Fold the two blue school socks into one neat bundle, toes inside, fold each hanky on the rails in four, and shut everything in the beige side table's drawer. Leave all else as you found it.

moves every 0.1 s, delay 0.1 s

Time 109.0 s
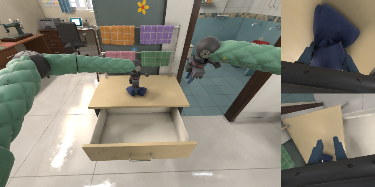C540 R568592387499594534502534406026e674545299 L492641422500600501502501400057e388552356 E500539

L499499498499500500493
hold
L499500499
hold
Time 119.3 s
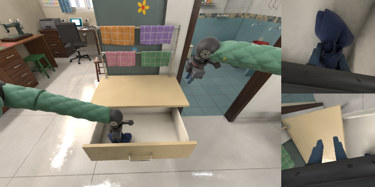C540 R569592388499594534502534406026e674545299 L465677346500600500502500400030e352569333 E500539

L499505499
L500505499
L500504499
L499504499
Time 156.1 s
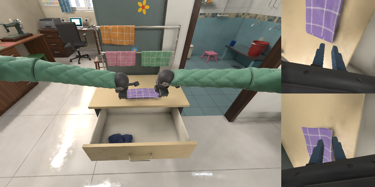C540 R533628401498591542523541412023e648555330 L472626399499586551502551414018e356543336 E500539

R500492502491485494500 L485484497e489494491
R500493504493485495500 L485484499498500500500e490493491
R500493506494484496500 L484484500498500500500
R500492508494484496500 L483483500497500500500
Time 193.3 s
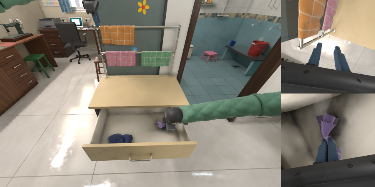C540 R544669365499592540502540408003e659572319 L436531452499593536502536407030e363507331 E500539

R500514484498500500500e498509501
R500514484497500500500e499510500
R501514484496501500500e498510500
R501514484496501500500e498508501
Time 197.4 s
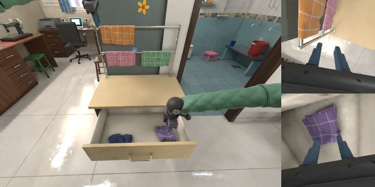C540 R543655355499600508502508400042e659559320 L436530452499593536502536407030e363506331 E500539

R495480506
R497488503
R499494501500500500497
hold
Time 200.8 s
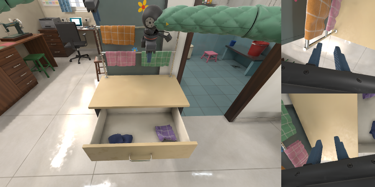C540 R510565410499595532502532405030e625515340 L436529457499593536502536407030e367506333 E500539

R484467530 L501497502
R483465530 L501497503
R483464530502500500500 L501497503
R483464531 L501498504
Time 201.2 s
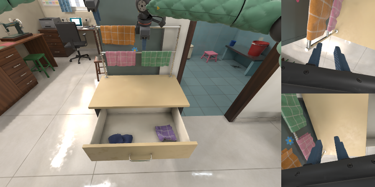C540 R503551423499595532502532405030e613510344 L436528459499593536502536407030e369506334 E500539

R483465532 L500498504
R483466532e459491511 L501498504
R484469532502500500500 L501497505
R485470533 L502497506
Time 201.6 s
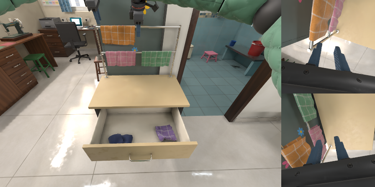C540 R496538437499594533502533406030e598505347 L436528461499593536502536407030e371506335 E500539

R487474534502500500500 L502497507
R489479534 L501498507
R490485535 L501498508
R491490536502500500500 L501498509
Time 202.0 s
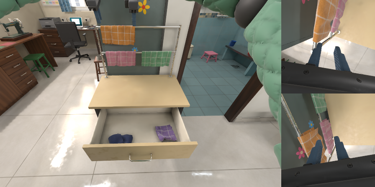C540 R490528452499594534502534406030e582503350 L436528464499593536501536407030e374506337 E500539

R493497537 L502500511e521504514
R496504536502500500497 L502503514500500500497
R498509534501500500497 L502505516
R499512531 L502508516
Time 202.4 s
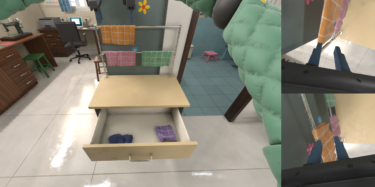C540 R487528467499593536502536407027e567506353 L436529470500593536502536407027e380507341 E500539

R500512523 L502507513
R501509514 L501504508
R502503506 L501500503
hold
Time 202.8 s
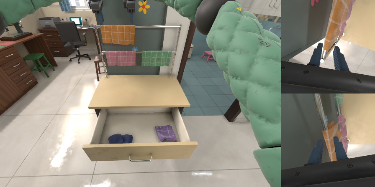C540 R487532476499594535502535406027e559509354 L436533475499593536502536407027e383509342 E500539

hold
hold
R501500499501500500500
R501501499502500500500 L501499500
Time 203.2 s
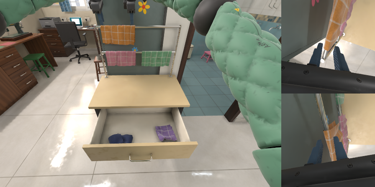C540 R487532477499593536502536407027e559509355 L436532476499593536502536407027e383509343 E500539

R502502499503500501500 L502499501
R502502499503500501500 L502499501
R502502499504500500500 L502500501
R502502498504500500500 L501502501
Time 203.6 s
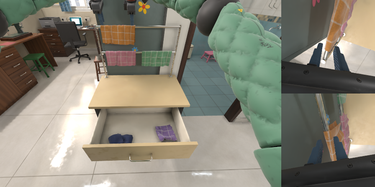C540 R487534477499592540502540408027e563510355 L436533477499593536502536407027e384509343 E500539

R502503499504500500500 L500503501
R502504499504500500500 L501503501
R501505500504500500500 L501503502
R501504500504500501500 L501504502
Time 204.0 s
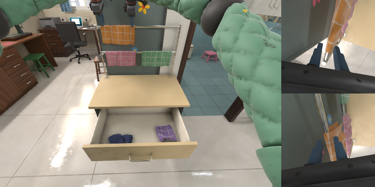C540 R487536477499589545502545411027e567510355 L436535478499593536502536407027e384510344 E500539

R501505500 L501505502
R502506501 L501506501
R501507502 L501507501e514508510
R501506503 L500507502
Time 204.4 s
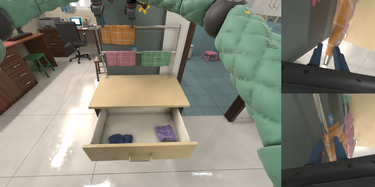C540 R487539479499588547502547412027e568512355 L436538479499593536502536407027e385512345 E500539

R501504502501500500500 L501504501
R501502501 L501503500
R501501500
hold
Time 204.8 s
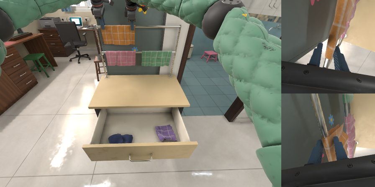C540 R487541480499588548502548412027e568513356 L436540480499593536502536407027e385512345 E500539

hold
hold
hold
R502498498
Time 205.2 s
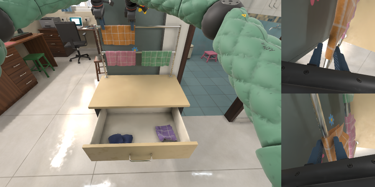C540 R487541480499588548502548412027e568513356 L436540480499593536502536407027e385512345 E500539

R503498497
hold
hold
hold
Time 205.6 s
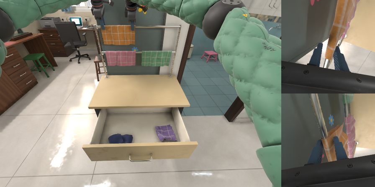C540 R487541480499588548502548412027e569513356 L436540480499593536502536407027e385512345 E500539

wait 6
R500497499500500500497 L501499498500500500497
R499497499500500500496 L501499497
R499497499500500500497 L501499496500500500496
L501498496
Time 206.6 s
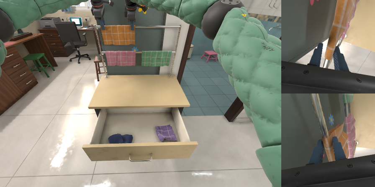C540 R486541480499588548502548412021e567513356 L436541480500593536502536407023e384512345 E500539

R502498498500500500497 L502499497500500501497
L502499497
R502498499500500500497 L502498497500500500497
hold
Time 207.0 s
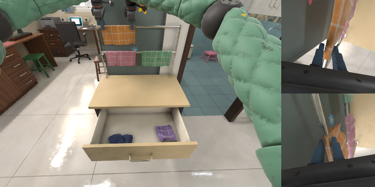C540 R487541480499588548502548412016e567513356 L436541479499593536501536407018e384512345 E500539

L501498499501500500497
hold
L501498499500500500500
L501498499500500500496
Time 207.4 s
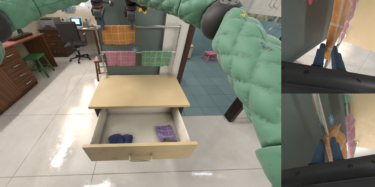C540 R487541480499588548502548412016e567513356 L436541479499593537502537407017e384512345 E500539

L502498499500500500508
hold
hold
R501499498 L501498498
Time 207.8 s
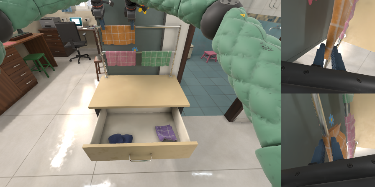C540 R487541480499588548502548412016e567513356 L436541479499593536502536407017e384512345 E500539

hold
hold
hold
hold
R502498498
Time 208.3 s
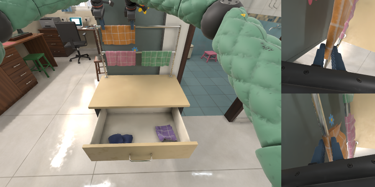C540 R487541480499588548502548412016e567512356 L436541479499593536502536407017e384512345 E500539

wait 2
R501497498 L501497498
R501496497 L501496498
R501495496 L501495497
R502495496500500501497 L502494497
R502495496500500501496 L502493497
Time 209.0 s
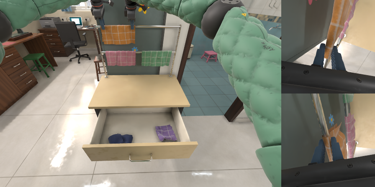C540 R487540480499588548502548412016e568512355 L436541478499593536502536407017e383512344 E500539

R502494496500500500508 L502493496
R501493495 L501493496
R501492495 L501494497
L501494497
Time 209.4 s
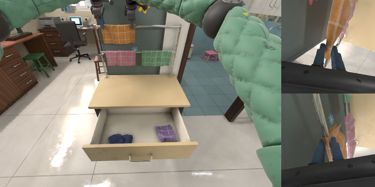C540 R487539479499588548502548412016e568511355 L436539478499593536502536407016e383511343 E500539

R502495496
L502496498
R501496497
R501496497 L502496498
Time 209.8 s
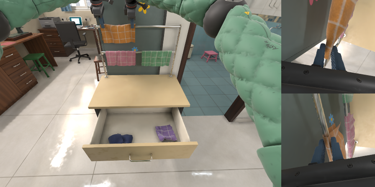C540 R487538479499588548502548412016e568511355 L436538478499593536502536407016e383511344 E500539

L501496498
R501498498500500500508 L501496498
R501499498 L501498498500500500508
R501498498500500500508 L501498498
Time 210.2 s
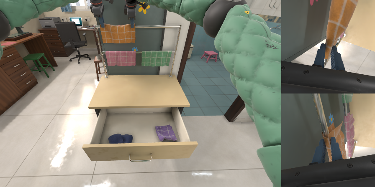C540 R487537478499588548502548412012e568511355 L436537478499593536502536407015e383511344 E500539

R502498498 L501497498500500500508
R502498498500500500508
R502497498 L502498498500500500508
R501497497 L502497498
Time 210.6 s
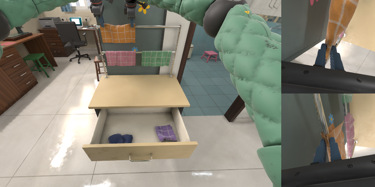C540 R487537478499588548502548412010e568511355 L436537478499593536502536407011e383511344 E500539

R501497497 L501497498
R501496497 L501496497
R502496497 L501495497
R501495497 L501495497
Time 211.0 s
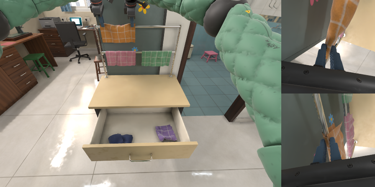C540 R487536478499588548502548412010e569510355 L436537477499593536502536407011e383511343 E500539

R502495497 L502495497
R501495496 L502494497
R501495496 L501494497
R501494495 L501493497
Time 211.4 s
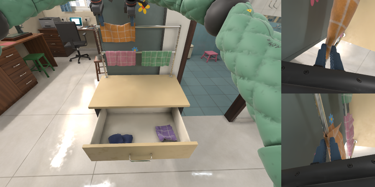C540 R487535477499588548502548412010e569509354 L436535477499593536502536407011e383510343 E500539

R501493495 L501493496
hold
hold
hold
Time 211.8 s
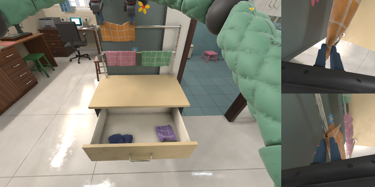C540 R487534476499588548502548412010e569509354 L436533476499593536502536407011e383510343 E500539

hold
hold
hold
hold
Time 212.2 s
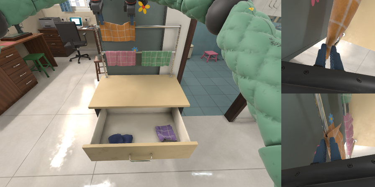C540 R487534476499588548502548412010e569509354 L436534476499593536502536407011e383510343 E500539

hold
hold
hold
hold
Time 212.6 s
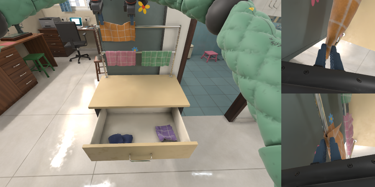C540 R487534476499588548502548412010e569509354 L436534476499593536502536407011e383510343 E500539

hold
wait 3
R502498498500500501490 L501498498500500501490
hold
hold
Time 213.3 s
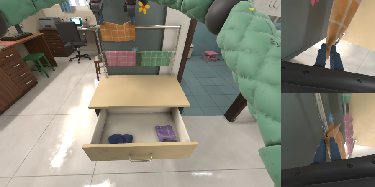C540 R487534476499588548502548412002e570509354 L436534476499593536502536407011e383509343 E500539

R501498499 L502497499
hold
hold
hold
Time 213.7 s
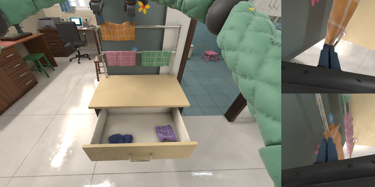C540 R487533476499588548502548412002e569509354 L436533476499593536502536407002e383509343 E500539

L501498498
hold
hold
hold
